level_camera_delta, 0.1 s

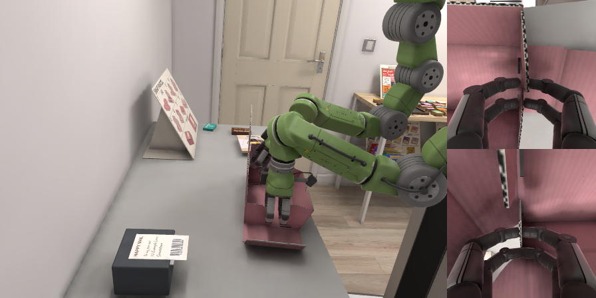R 130 484 959, -51 86 5, -9 0 -100, 0, tips 18 -7 131, 18 6 131, -18 5 129, -18 -5 129. L 165 512 729, 0 100 0, -8 0 -100, 7, tips 18 14 131, 18 -9 131, -18 -11 131, -18 11 131. Base. Camera 543, 2 40 92, 100 -6 0

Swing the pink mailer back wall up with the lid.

R502510500500500498500t500514489i500477482m500478484r500522484 L500501500500500500493t500495500i500505499m500505500r500495500 B500500500
